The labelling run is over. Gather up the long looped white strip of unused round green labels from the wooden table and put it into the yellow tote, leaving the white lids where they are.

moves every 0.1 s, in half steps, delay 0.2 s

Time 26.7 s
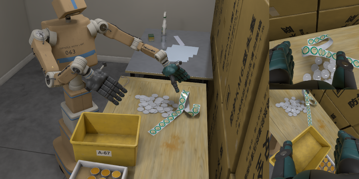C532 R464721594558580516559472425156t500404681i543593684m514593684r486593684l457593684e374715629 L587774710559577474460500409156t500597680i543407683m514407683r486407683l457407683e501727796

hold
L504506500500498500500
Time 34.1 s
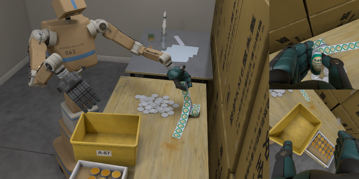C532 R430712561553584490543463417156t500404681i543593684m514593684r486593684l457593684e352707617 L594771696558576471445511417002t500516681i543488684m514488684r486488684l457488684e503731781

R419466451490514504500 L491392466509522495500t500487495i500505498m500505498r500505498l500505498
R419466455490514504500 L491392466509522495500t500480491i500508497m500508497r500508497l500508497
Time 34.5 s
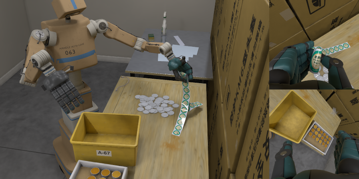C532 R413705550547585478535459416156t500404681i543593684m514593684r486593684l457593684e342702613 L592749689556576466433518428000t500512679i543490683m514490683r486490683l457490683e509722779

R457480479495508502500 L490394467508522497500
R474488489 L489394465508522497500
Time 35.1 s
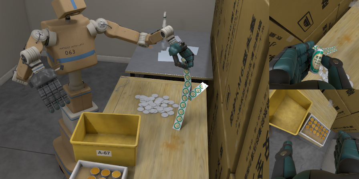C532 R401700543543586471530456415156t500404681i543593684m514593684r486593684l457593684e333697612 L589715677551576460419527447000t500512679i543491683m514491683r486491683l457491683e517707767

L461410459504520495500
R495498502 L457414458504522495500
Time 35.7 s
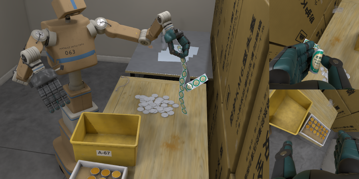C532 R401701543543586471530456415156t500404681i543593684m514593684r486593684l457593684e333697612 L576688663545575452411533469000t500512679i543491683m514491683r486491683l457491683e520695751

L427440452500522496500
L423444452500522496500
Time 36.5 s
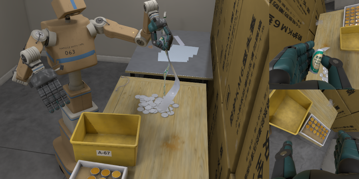C532 R401701543543586471530457415156t500404681i543593684m514593684r486593684l457593684e333697612 L545665640532573439408540499000t500512679i543491683m514491683r486491683l457491683e514686727

L418462448499524497500
L416466447498524495500
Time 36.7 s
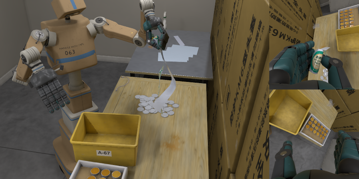C532 R401701543543586471530457415156t500404681i543593684m514593684r486593684l457593684e333697612 L536661634528572436409541507000t500512679i543491683m514491683r486491683l457491683e511684721

L416470447498526495500
L416472447500526496500
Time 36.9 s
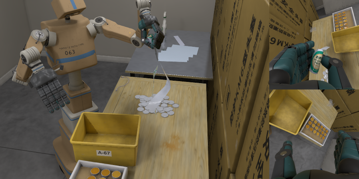C532 R401701543543586471530457415156t500404681i543593684m514593684r486593684l457593684e333697612 L527657628523571434411543514000t500512679i543491683m514491683r486491683l457491683e507682714

L416476447500524496500
L416480447497524497500
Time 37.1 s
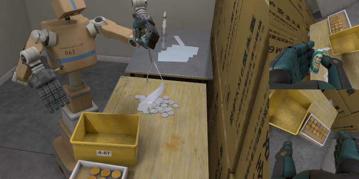C532 R401701543543586471530457415156t500404681i543593684m514593684r486593684l457593684e333697612 L517654622518571432414545523000t500512679i543491683m514491683r486491683l457491683e503680708

L420482449497524497500
L426484454497522497500
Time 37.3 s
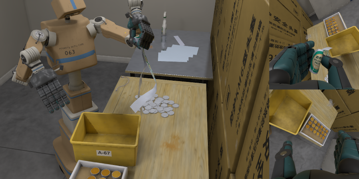C532 R401701543543586471530457415156t500404681i543593684m514593684r486593684l457593684e333697612 L508652616514571431417546531000t500512679i543491683m514491683r486491683l457491683e498678702

L433486459497520497500
L439490464499518497500
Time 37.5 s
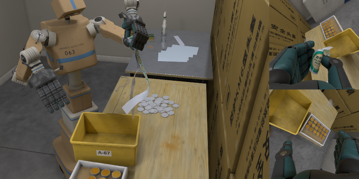C532 R401701543543586471530457415156t500404681i543593684m514593684r486593684l457593684e333697612 L499651610508570429420547538000t500512679i543491683m514491683r486491683l457491683e493677697

L448492469499516497500
L456494475499514497500
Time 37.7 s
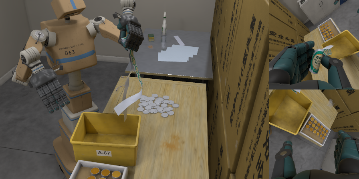C532 R401701543543586471530457415156t500404681i543593684m514593684r486593684l457593684e333697612 L492650605504570429424549543000t500512679i543491683m514491683r486491683l457491683e489675693

L465494481497510497500
L472494484498508499500
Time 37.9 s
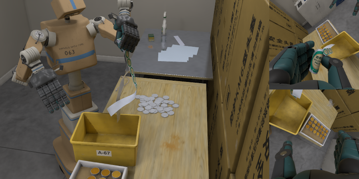C532 R401701543543586471530457415156t500404681i543593684m514593684r486593684l457593684e333697612 L486649601501570429427549547000t500512679i543491683m514491683r486491683l457491683e485674691

L481496490498506499500
L486496496498504499500
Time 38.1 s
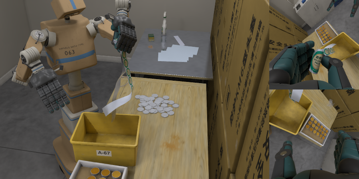C532 R401701543543586471530457415156t500404681i543593684m514593684r486593684l457593684e333697612 L483649598499570428429550550000t500512679i543491683m514491683r486491683l457491683e483673689

L493498501
hold
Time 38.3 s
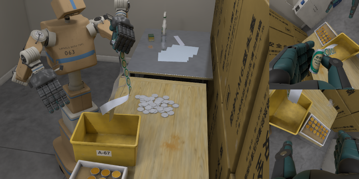C532 R401701543543586471530457415156t500404681i543593684m514593684r486593684l457593684e333697612 L481649597498569428430551551000t500512679i543491683m514491683r486491683l457491683e481673688

hold
L500496504
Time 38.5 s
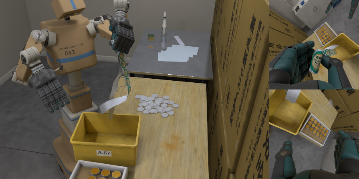C532 R401701543543586471530457415156t500404681i543593684m514593684r486593684l457593684e333697612 L480649596498569428431551551000t500512679i543491683m514491683r486491683l457491683e481673688

hold
L500496504500502500500
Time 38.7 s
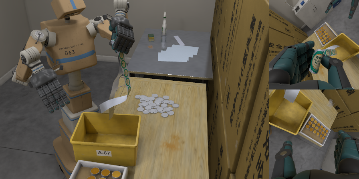C532 R401701543543586471530457415156t500404681i543593684m514593684r486593684l457593684e333697612 L480649596498569428431551551000t500512679i543491683m514491683r486491683l457491683e481673688

R500494506
R499492508
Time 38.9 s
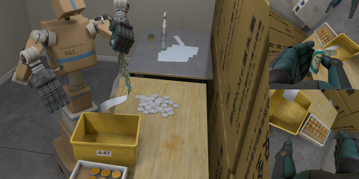C532 R401701543543586471530457415156t500404681i543593684m514593684r486593684l457593684e333697612 L480649596498569428431551551000t500512679i543491683m514491683r486491683l457491683e481673688

hold
hold
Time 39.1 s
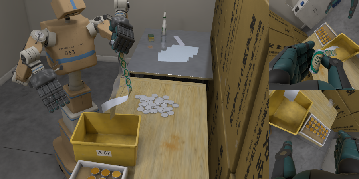C532 R401700543543586471530457415156t500404681i543593684m514593684r486593684l457593684e333697612 L480649596497569428431551552000t500512679i543491683m514491683r486491683l457491683e481673688

R500496504
hold
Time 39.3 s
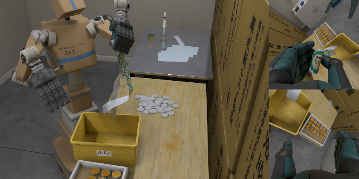C532 R401700544543586471530456415156t500404681i543593684m514593684r486593684l457593684e333697612 L480649596497569428431551552000t500512679i543491683m514491683r486491683l457491683e481673688

hold
hold
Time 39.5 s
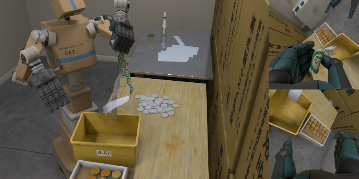C532 R401700544543586471530457415156t500404681i543593684m514593684r486593684l457593684e333697612 L480649596497569428431551552000t500512679i543491683m514491683r486491683l457491683e481673688

hold
hold
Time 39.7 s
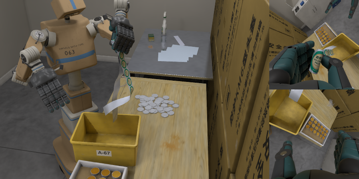C532 R401700544543586471530457415156t500404681i543593684m514593684r486593684l457593684e333697612 L480649596497569428431551552000t500512679i543491683m514491683r486491683l457491683e481673688

hold
L498502506
L496510505
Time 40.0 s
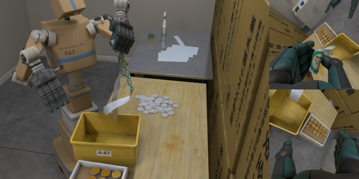C532 R401700544543586471530457415156t500404681i543593684m514593684r486593684l457593684e333697612 L480649596497569428431551552000t500512679i543491683m514491683r486491683l457491683e481673688

L492520503502502501500
L490526502502504501500
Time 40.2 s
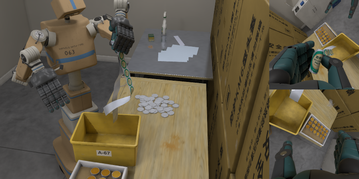C532 R401700544543586471530457415156t500404681i543593684m514593684r486593684l457593684e333697612 L480650596497569428431551552000t500512679i543491683m514491683r486491683l457491683e481673688

L488534502503506499500
L487542501504506500500
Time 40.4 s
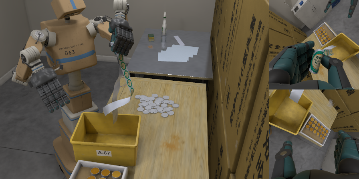C532 R401700544543586471530457415156t500404681i543593684m514593684r486593684l457593684e333697612 L479652596497570429431550553000t500512679i543491683m514491683r486491683l457491683e480675687

L483552499504506500500
L481558499504508500500
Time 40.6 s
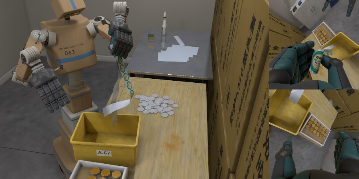C532 R401700544543586471530457415156t500404681i543593684m514593684r486593684l457593684e333697612 L478657596495571429433550555000t500512679i543491683m514491683r486491683l457491683e480678687

L479568498506508500500
L477576497506508500500
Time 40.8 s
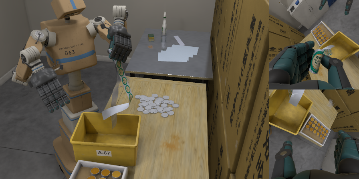C532 R401700544543586471530457415156t500404681i543593684m514593684r486593684l457593684e333697612 L476663595494572431434549557000t500512679i543491683m514491683r486491683l457491683e479683687

L476586496506508502500
L477592497507506503500
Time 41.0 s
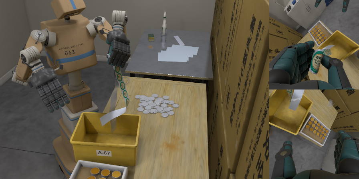C532 R401700544543586471530457415156t500404681i543593684m514593684r486593684l457593684e333697612 L473671594492573433436548560000t500512679i543491683m514491683r486491683l457491683e477688687

L480594496509506504500
L480594496509506504500
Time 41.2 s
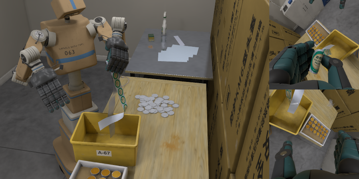C532 R401700544543586471530457415156t500404681i543593684m514593684r486593684l457593684e333697612 L471681594489575435437546563000t500512679i543491683m514491683r486491683l457491683e474695687

L482596497509504504500
L486596496508502506500
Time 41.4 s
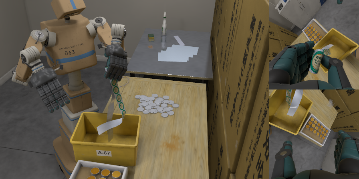C532 R401700544543586471530457415156t500404681i543593684m514593684r486593684l457593684e333697612 L468692593487577438438543566000t500512679i543491683m514491683r486491683l457491683e471702688

L489594495508502506500
L492594494508502506500
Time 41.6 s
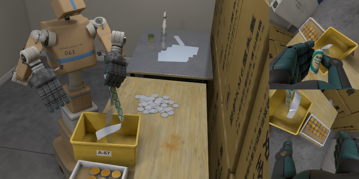C532 R401700544543586471530457415156t500404681i543593684m514593684r486593684l457593684e333697612 L466703592485579440438540568000t500512679i543491683m514491683r486491683l457491683e468708689

L494592493510500507500
L496590494511498505500
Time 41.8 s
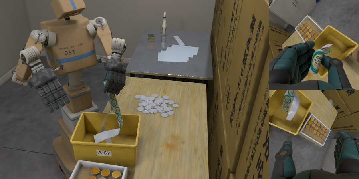C532 R401700544543586471530457415156t500404681i543593684m514593684r486593684l457593684e333697612 L465713591483580443438536570000t500511679i543491683m514491683r486491683l457491683e465713690

L499588493509498504500
L499588493509498504500
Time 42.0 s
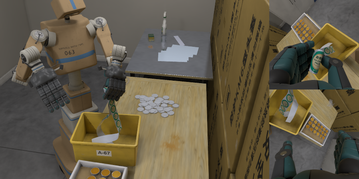C532 R401700544543586471530457415156t500404681i543593684m514593684r486593684l457593684e333697612 L465724589481582447437531571000t500511679i543491683m514491683r486491683l457491683e463717691

L500586494510498502500
L502584494508498501500
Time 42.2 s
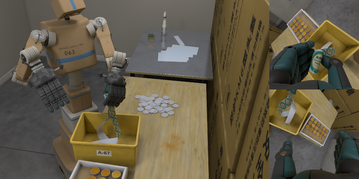C532 R401700544543586471530456415156t500404681i543593684m514593684r486593684l457593684e333697612 L465734588480584450436528572000t500511679i543491683m514491683r486491683l457491683e461719692

L502582496509498499500
L503582497509498499500
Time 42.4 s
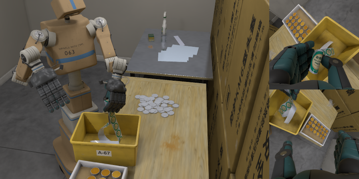C532 R401700544543586471530456415156t500404681i543593684m514593684r486593684l457593684e333697612 L465744587479586453436524573000t500511679i543491683m514491683r486491683l457491683e460721692

L503578497508500497500
L504578500506500496500
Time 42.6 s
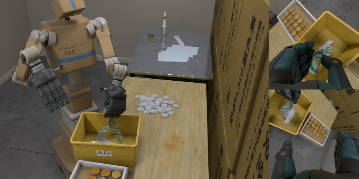C532 R401700544543586471530456415156t500404681i543593684m514593684r486593684l457593684e333697612 L465754586480588457435521573000t500511679i543491683m514491683r486491683l457491683e459721692

L504572502506500496500
L503566503504498495500
